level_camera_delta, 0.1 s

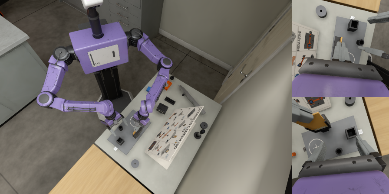R -117 1044 314, 38 84 -38, -70 -1 -72, 94. L -7 1014 307, -28 89 -37, -80 0 60, 2. Base. Camera 1166, 5 88 47, 100 -5 0

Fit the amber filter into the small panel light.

R500500500 L500506501500500501498
